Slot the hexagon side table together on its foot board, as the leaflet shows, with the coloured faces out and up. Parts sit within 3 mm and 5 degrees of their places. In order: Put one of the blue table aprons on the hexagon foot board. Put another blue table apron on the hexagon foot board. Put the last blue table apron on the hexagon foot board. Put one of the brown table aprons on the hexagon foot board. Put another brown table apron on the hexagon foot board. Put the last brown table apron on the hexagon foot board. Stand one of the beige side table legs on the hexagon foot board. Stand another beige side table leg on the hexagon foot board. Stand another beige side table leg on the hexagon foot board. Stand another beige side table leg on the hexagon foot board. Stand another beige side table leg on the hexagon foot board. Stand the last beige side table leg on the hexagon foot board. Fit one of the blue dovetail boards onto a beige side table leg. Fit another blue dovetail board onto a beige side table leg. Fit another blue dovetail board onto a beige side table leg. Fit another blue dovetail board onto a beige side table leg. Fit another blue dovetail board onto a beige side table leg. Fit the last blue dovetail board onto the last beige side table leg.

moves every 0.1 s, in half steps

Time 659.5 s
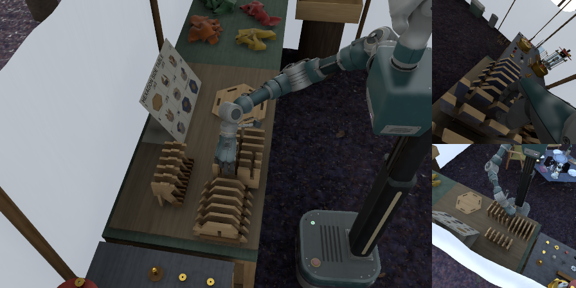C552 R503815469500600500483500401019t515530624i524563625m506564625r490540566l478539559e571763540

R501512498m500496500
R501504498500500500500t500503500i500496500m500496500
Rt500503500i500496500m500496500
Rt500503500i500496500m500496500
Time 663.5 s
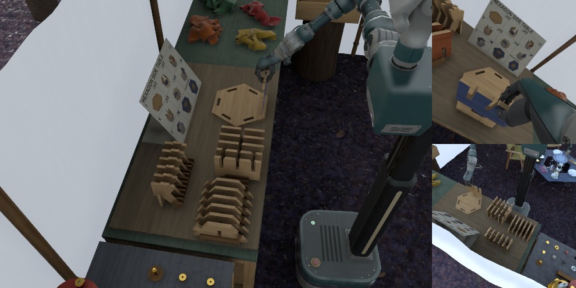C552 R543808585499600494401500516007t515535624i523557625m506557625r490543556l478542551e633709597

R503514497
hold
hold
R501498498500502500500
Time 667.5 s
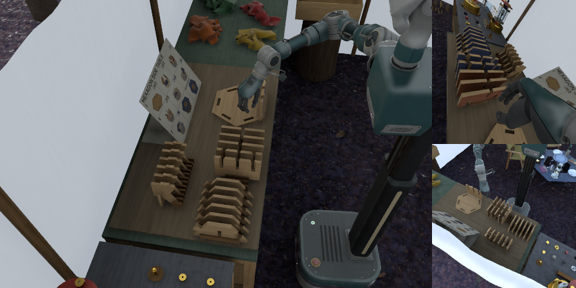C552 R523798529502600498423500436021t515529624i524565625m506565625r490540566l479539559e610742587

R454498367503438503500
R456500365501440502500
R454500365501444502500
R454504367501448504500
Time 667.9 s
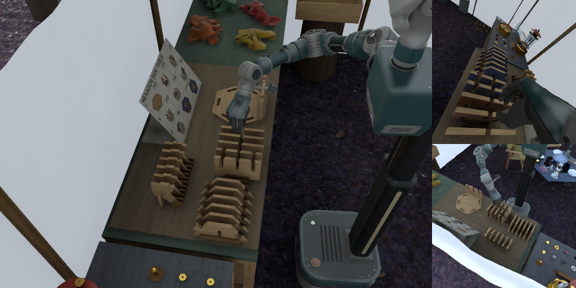C552 R513798503502600499456500410021t515529624i524565625m506565625r490541566l479539559e588751572

R456518375503454503500
R461530386501462502500
R475538422501476502500
R489538459501488502500
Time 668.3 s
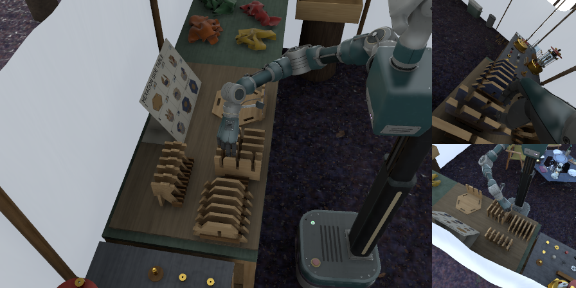C552 R505803480501600500482500402021t515529624i524565625m506565625r490541566l479539559e572755553

R499526488501496502500
hold
hold
hold
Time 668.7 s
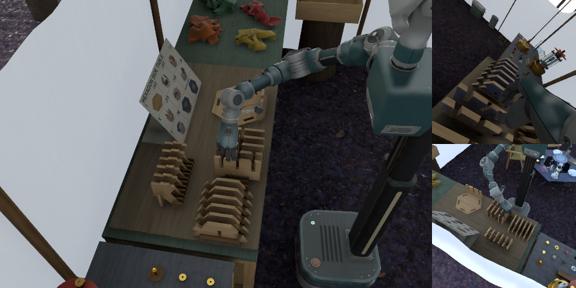C552 R505806479500600500484500401021t515529624i524565625m506565625r490541566l479539559e572757551

R501498498
R501502498
R501508498
R501518498
R501530498499500498500
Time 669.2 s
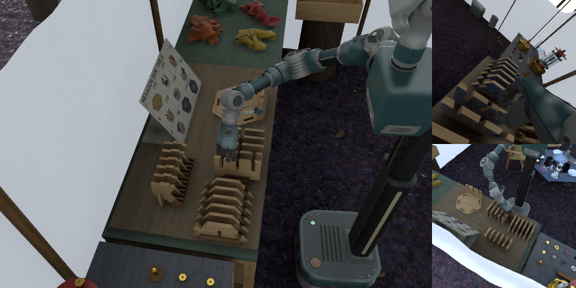C552 R504808479500600500484500401021t515529624i524565625m506565625r490541566l479539559e572757550

R501538498
R501536498
R501524498t500505500i500495500m500495500
R501514498
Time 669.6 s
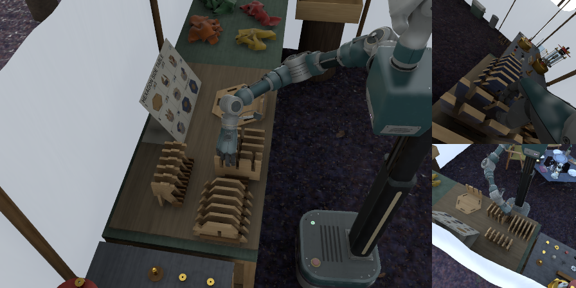C552 R504815479501600500484500401018t515530625i524563625m506564625r490541566l479539559e572759548

Rt500505500i500495500m500495500
R501502498t500505500i500495500m500495500
R501500498t500505500i500495500m500495500
Rt500503499i500498499m500499499
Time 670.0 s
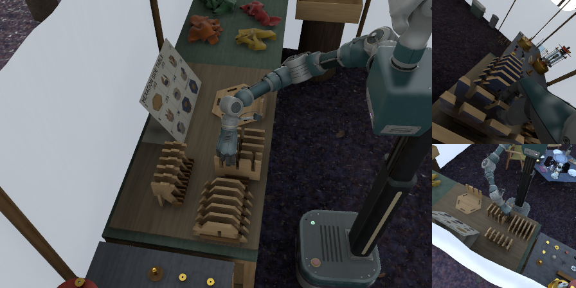C552 R504816479501600500484500401009t515534625i524558626m506558626r490541566l479539559e572760548

Rt501511496i499496498m500496497r500500498l500500499
Rt502518493i498493497m500493496r500500497l501500497
R501492498t502519493i498492497m499492496
R503484497i498491497m499491496r500500497l501501497
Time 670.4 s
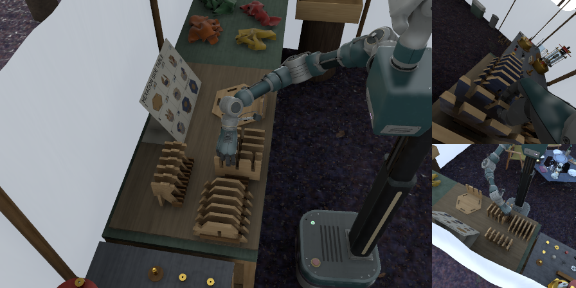C552 R504816479501600500484500401007t515536624i523558625m506558625r490540563l479539557e572760548

R501468498r500500497
R501456498r500500497l500500498e491480513
R501434498r500500497l500500498
R503416497
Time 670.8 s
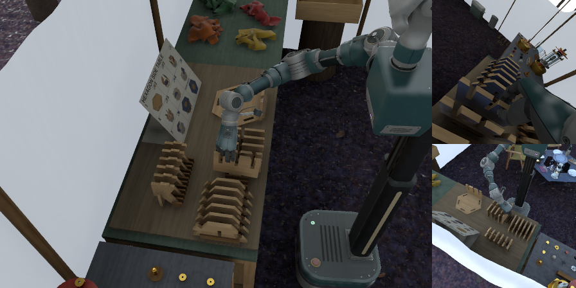C552 R504807479501600500483500401007t515536624i523558625m506558625r490540560l479540554e571756550

R503396497r500501497l500501498
R503384497
R501382498
R502392499r499501499l500501499
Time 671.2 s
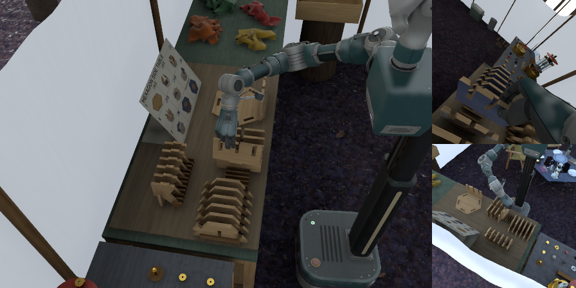C552 R504786479501600500483500401007t515536624i523558625m506558625r491541557l479540552e568749553

R503418497
R503446497
R503476497
R501490498
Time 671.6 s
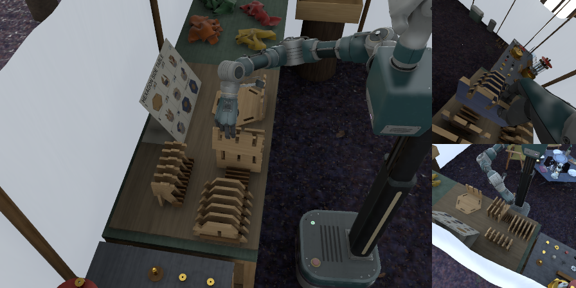C552 R504774479501600500483500401007t515536624i523558625m506558625r490542556l478541551e565744554

hold
hold
hold
hold
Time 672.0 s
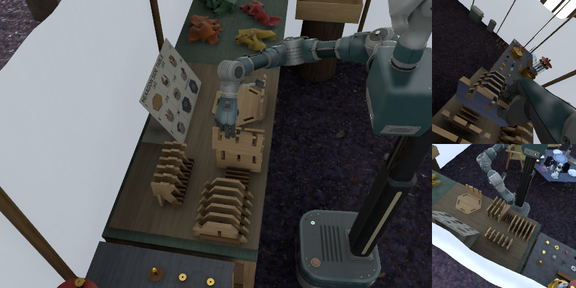C552 R504774479501600500483500401007t515536624i523558625m506558625r490542556l478541551e565744554

R503500497
hold
hold
hold
B500498502
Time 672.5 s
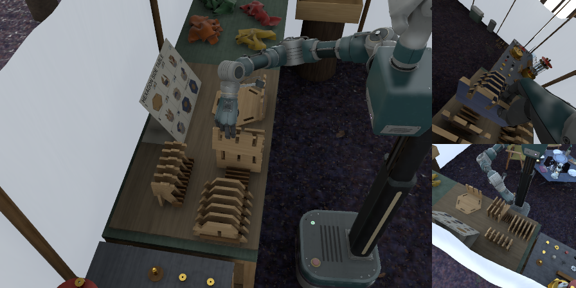C552 R504774479501600500483500401007t515536624i523558625m506558625r490542556l478541551e565744554

B500493506
B501484514
B501475522
B502467530
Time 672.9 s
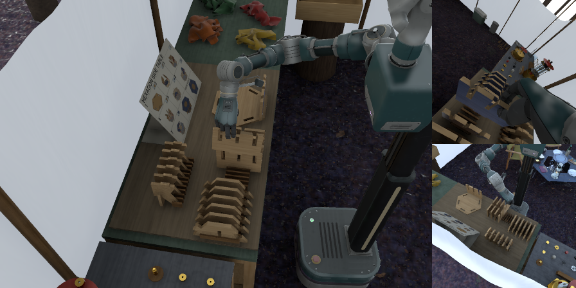C552 R504774479501600500488500401007t515536624i523558625m506558625r490542556l478541551e563744557

B503460535
B504454540
B504449544
B504447548
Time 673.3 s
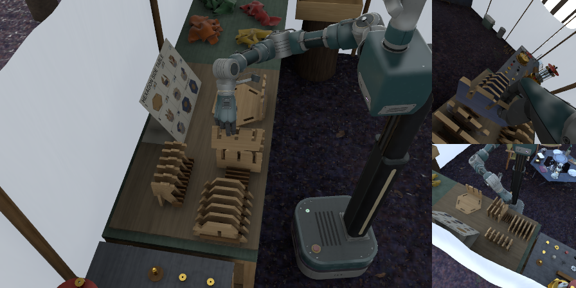C552 R504774483501600500499500400007t515536624i523558625m506558625r490542556l478541551e554744566

B504445550
B504445550
B504445548
Rt501518493i499490496m500492497r500501499 B505448546
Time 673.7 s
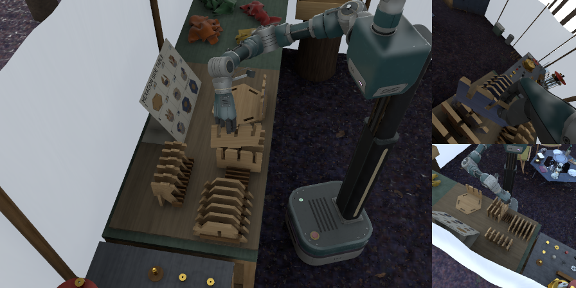C552 R503774486501600500513500401007t515536624i523558625m506558625r490542556l478541551e541744574

B504452543
B503457539
B502463533
B502470527
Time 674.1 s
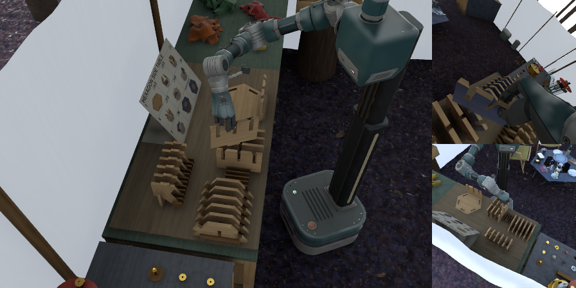C552 R502774488501600500523500403007t514536624i524557625m507558625r490543556l478541551e529744580

B501479519
B501487512
hold
hold
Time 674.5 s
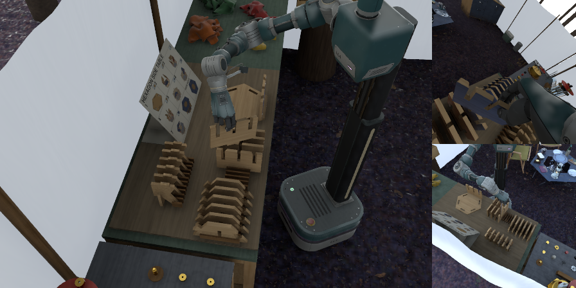C552 R501774489501600500526500404007t514536624i524557625m507558625r490543556l478541551e525744582

hold
hold
hold
hold
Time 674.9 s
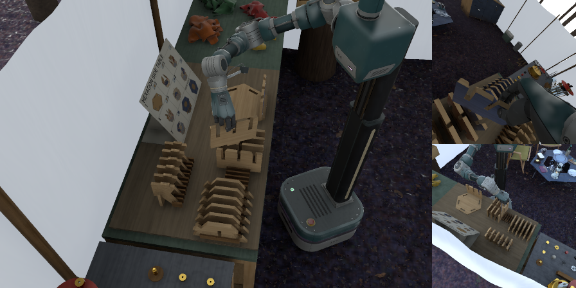C552 R501774489501600500526500403007t514536624i524557625m507558625r490543556l478541551e525744582

hold
hold
R504498515
R504498538
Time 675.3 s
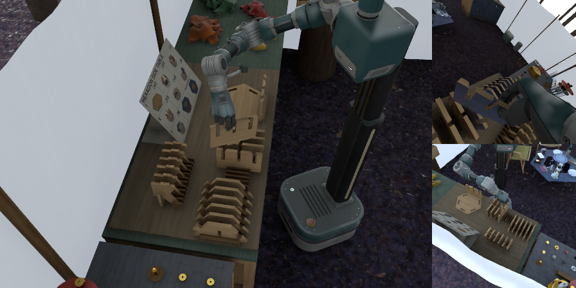C552 R501774490501600500526500403007t514536624i524557625m507558625r490543556l478541551e525744583

R504500576
R503500605499498498500t503518494i498491497m499491496
R504502625501496498500
R504502629
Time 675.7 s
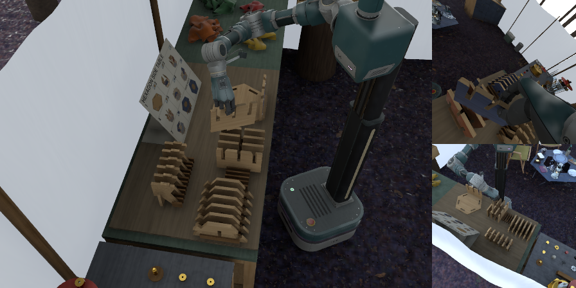C552 R501774512502600500528500404007t515536624i524558625m507558625r490543556l478541551e530744600

R504502629
R504500631501496498500
R504500631
R504502631503496497500e552462587
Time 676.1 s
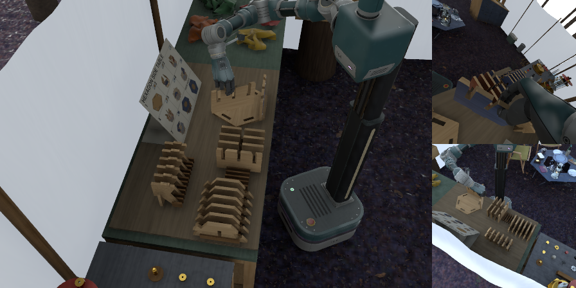C552 R501775539503600500529499404007t515536624i524558626m507558625r490543556l478541551e539741620

R504502631503496497500e553454581
R504500631
R504500631501496498500
R505502633501496498500
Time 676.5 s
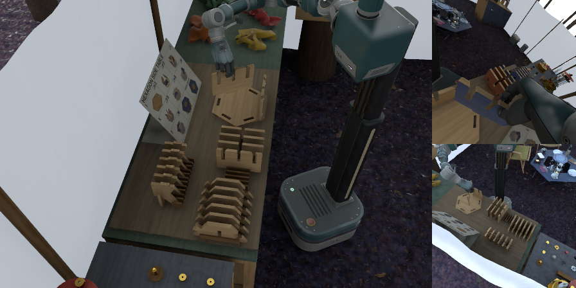C552 R502775566504600501532500405007t515536624i524558626m507558625r490543556l478541551e551731635

R505502633503496497500
R504502631
R504508629501498498500
R504520625501498498500
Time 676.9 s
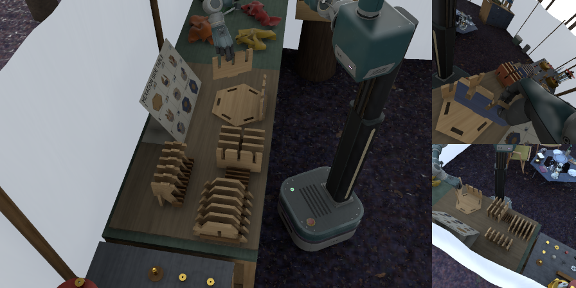C552 R502777593506600502533500406007t515536624i524558626m507558625r490543556l478541551e560721645

R503552605
R504584578502498499500
R503612541
R501618512
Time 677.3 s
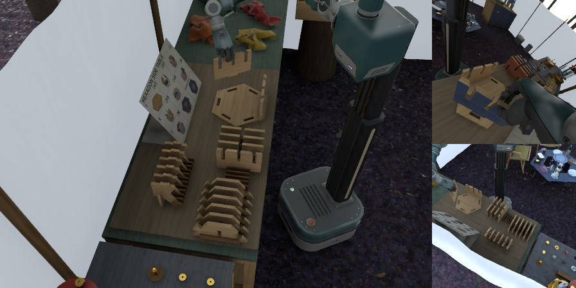C552 R502794607506600502534500406007t515536624i524558626m507558625r490543556l478541551e562721646

R503602497
R505576497e488536485
R504544499
R502522499
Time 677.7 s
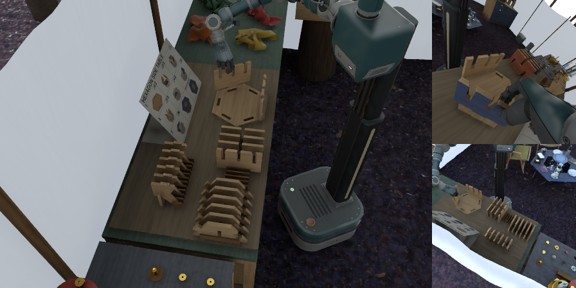C552 R502808607506600502534500406007t515536624i524558626m507558625r490543556l478541551e560729643

R503508497
R503502497
hold
hold
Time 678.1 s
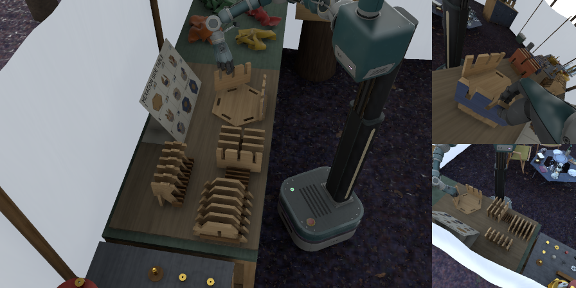C552 R502809606506600502535500406007t515536624i524558626m507558625r490543556l478541551e560730642

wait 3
R502496499
hold
hold
R503496497
hold
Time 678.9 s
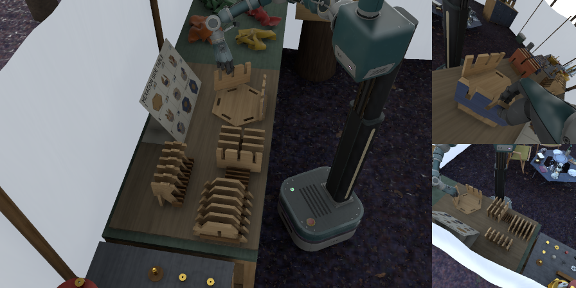C552 R502809606506600502534500406007t515536624i524558626m507558625r490543556l478541551e560730642

hold
hold
R501500498
R501504498498500499500
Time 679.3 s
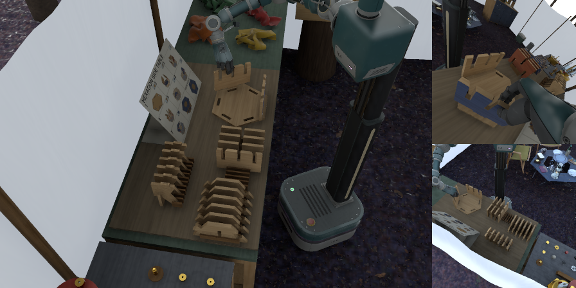C552 R502809606506600502534500406007t515536624i524558626m507558625r490543556l478541551e560730642

R501508496
R501508496498500499500
R503510495498500499500
R503510497
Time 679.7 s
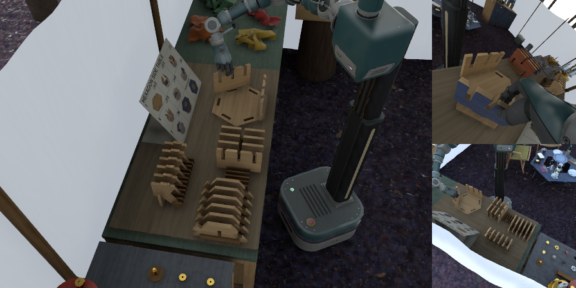C552 R502812606507600500534498406007t515536624i524558626m507558625r490543556l478541551e559732641

R503510497
R501510498500500500500
R501510498
R502508499
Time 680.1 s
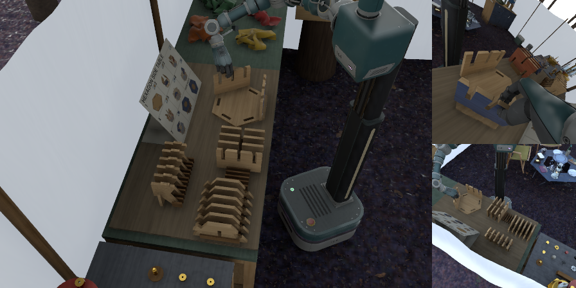C552 R501814605508600500534497406007t515536624i524558626m507558625r490543556l478541551e559734640

R504506499
hold
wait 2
Rt502513495i499493497m499493497
Rt501505499i500497499m500498499
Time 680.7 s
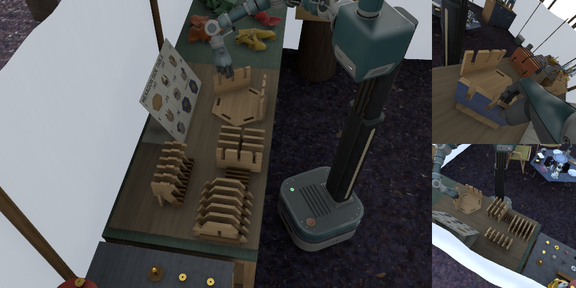C552 R501815606508600500534497406007t515536624i524558625m506558625r490543556l478541551e559735640

R501488498t500499500i500501500m500501500
R503476497t500499500i500502500
R503454497t500499500m500502500
R504434493500502500500t500498500i500502500m500502500
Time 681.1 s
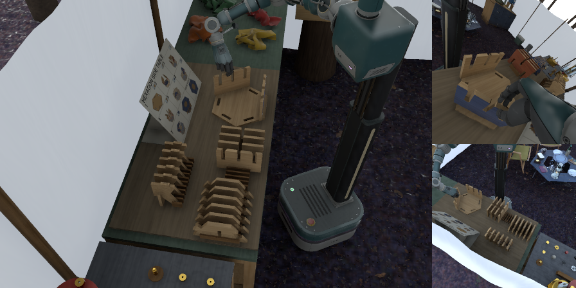C552 R501809605507600500534497406012t515534625i524560625m507560625r490543556l478541551e559732641

R504424462501506502500t500495500i500505500m500505500r500499501l500499501
R506428422499510502500t500494500i500506500m500506500r500497503l500499504
R507452388499512502500r500498506l500499503
R506476374501516502500t500499500i500501500m500501500r500499504l501499506
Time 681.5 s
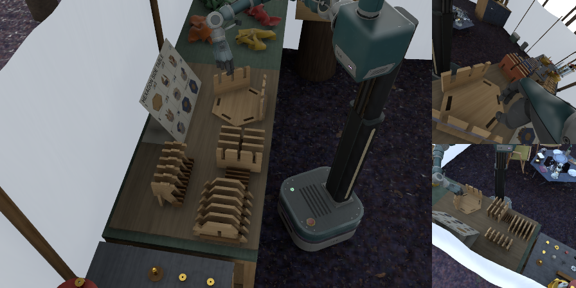C552 R502797589506600500528498404023t515528625i524566625m507566625r490540560l478540555e560727643

R507494365501516502500m500499500r500500503l501499504
R507498365499518502500r500500502l501499504e475528476
R510498367499518502500r500500502e471532470
R510496367499520502500r500500502
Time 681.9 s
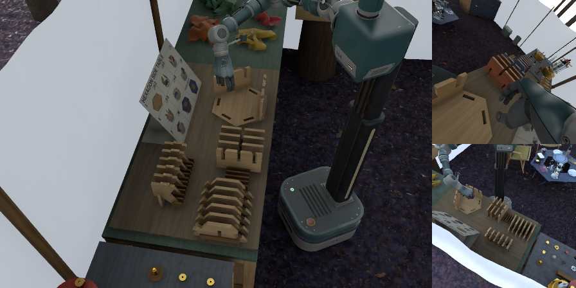C552 R503797563505600500516499401022t515528625i524565625m507565625r490540564l479539559e555733638

R510498367499520502500r500500502
R508498367499520504500r500500502
R508498367501520504500
R507498365501520502500
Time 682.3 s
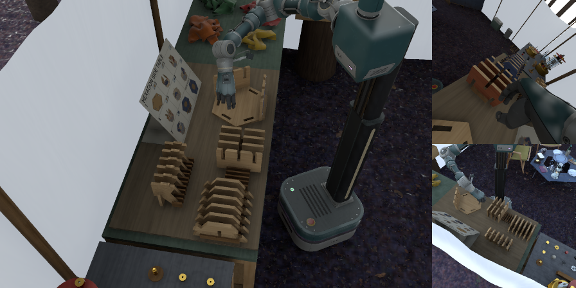C552 R504797536503600500502500400022t515528625i524565625m507565625r490540566l479539560e548742628

R507498365501520502500
R508500367499518502500
R509500369499518504500
R509506369501516504500
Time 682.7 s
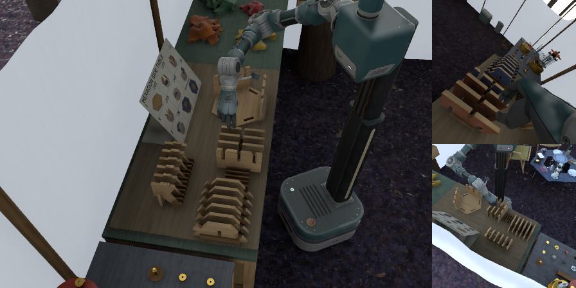C552 R505797510501600500490500401022t515528625i524565625m507565625r490540566l479539560e540752610

R509520378501514502500
R508534390501512502500
R506540428
R505536464
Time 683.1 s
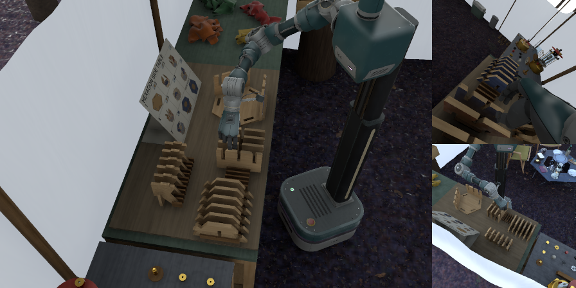C552 R506804490500600501483501401022t515528625i524565625m507565625r490540566l479539560e536759592

R502522493
hold
R502500499
hold
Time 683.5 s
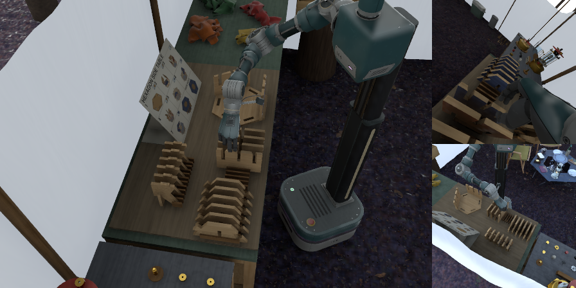C552 R506806490500600500483500401022t515528625i524565625m507565625r490540566l479539560e537760591

hold
hold
R501504498
R501512496
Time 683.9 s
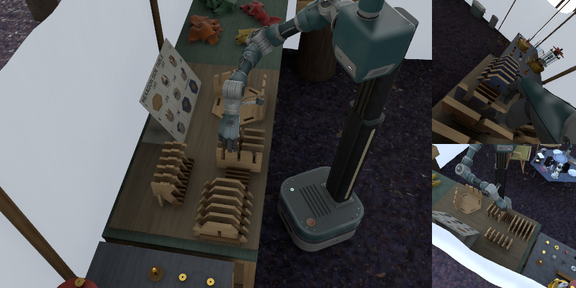C552 R506806490500600500483500401022t515528625i524565625m507565625r490540566l479539560e537760591

R500526494
R500536494502500499500
R503538495
R503532497t500504500i500497500m500497500
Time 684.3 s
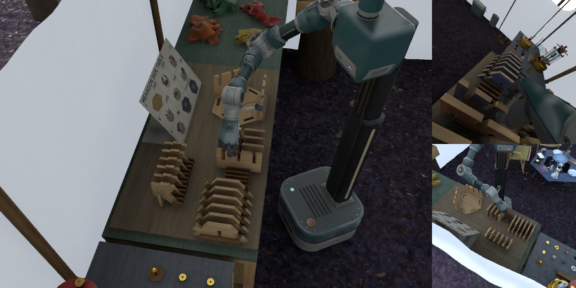C552 R506813489500600501483501401021t515529625i524565625m507565625r490540566l479539560e538762589

R504520499t500506500i500495500m500495500
R502512499t500506500i500495500m500495500
Rt500506500i500495500m500495500
Rt500506500i500495500m500494500
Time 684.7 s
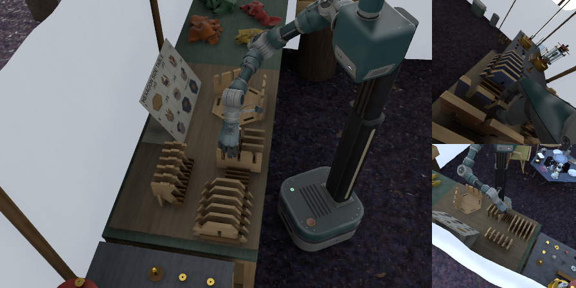C552 R506816489500600501483501401010t515535625i524559626m507559626r490540566l479539560e539763588

Rt500501500m500499500
Rt501508497i499497499m499497498l500500499
Rt501516494i498494497m499494496r500500497l500500498
Rt502521492i498492497m499491496l501500497
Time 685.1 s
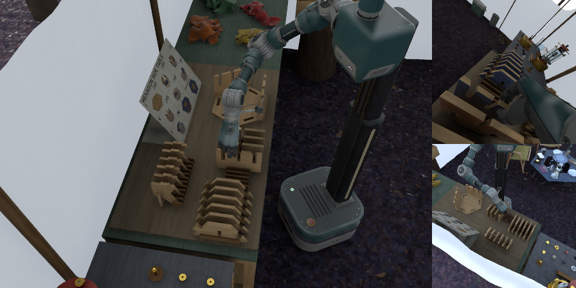C552 R506816489500600501483501401007t515536625i524558625m506558625r490540564l479539558e539763588

Ri498491497r500500497
R504492499m499491496r500500497l501501497
R504482499i498490496r500500497e491488505
R502464499r500500497l500500498
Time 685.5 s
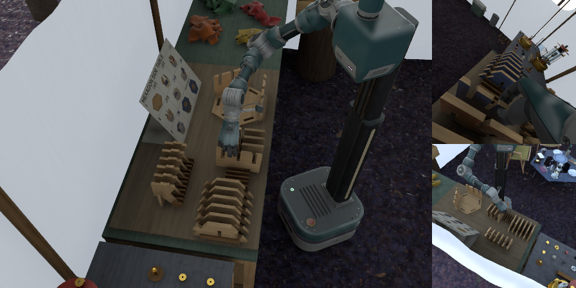C552 R506814489500600501483501401007t515536624i523558626m506558625r490540560l479540555e538763589

R502446499m500491496r500501497l500500498
R504422499
R503400497r500501498l500501498
R502380499
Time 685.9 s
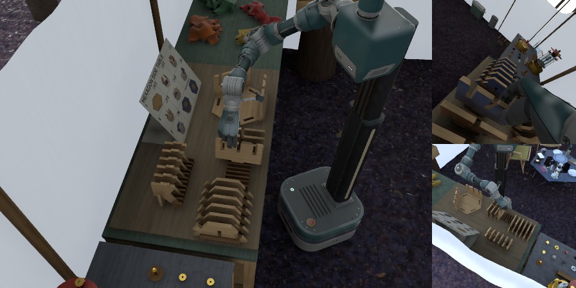C552 R506797489500600501483501401007t515536624i523558625m506558625r490541558l479540552e535758590

R502376508500498500500
R503388534500486500500t502519493r499501499l500501499
R504412561501472498500
R500448579501452498500
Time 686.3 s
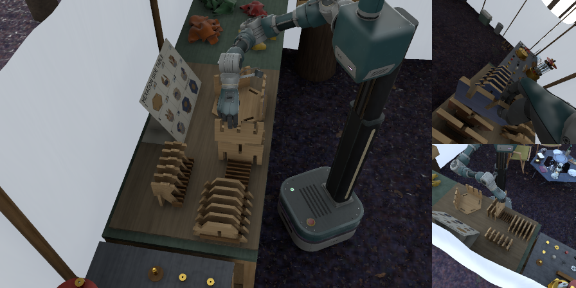C552 R506777497500600501496501400007t515536624i523558625m506558625r490542557l478541551e530749595

R500476579501434498500r500502499
R501496572501426498500
R501498564501424498500
R501502560501424498500
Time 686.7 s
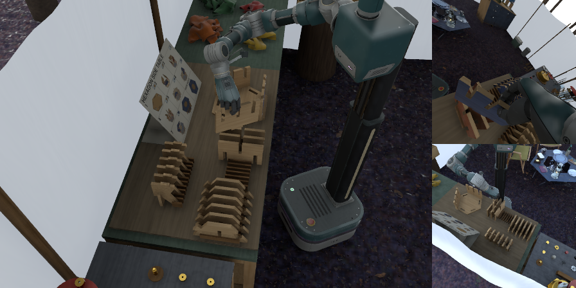C552 R505775512501600501544501410007t515536624i523558625m506558625r490543556l478541551e530744600

R501500560501424498500
R503502557501424498500
R503502557501424498500
R502502555504424499500e485480481
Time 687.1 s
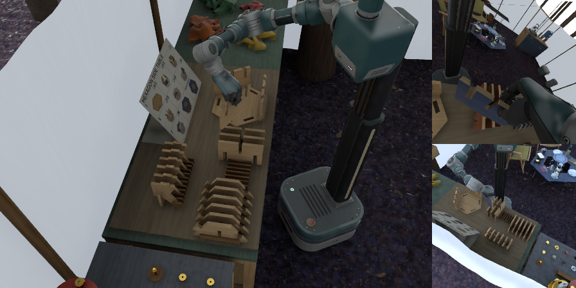C552 R505775524501600502583500444007t515536624i523558625m506558625r490543556l478541551e528742598

R502502553504424499500e480462489
R502502553504424499500e476442496
R502502555504424499500e478434502
R503500557504424499500e483434505
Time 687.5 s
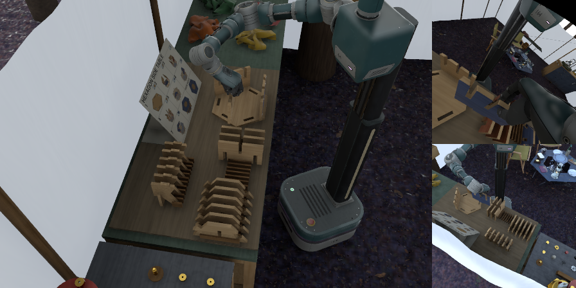C552 R505776535500600504600500493007t515536624i523558625m506558625r490543556l478541551e524732597

R503498557502424499500e485434504
R503500557502426499500e490434511
R504502561502426501500e493436512
R503510565504426501500e498438517
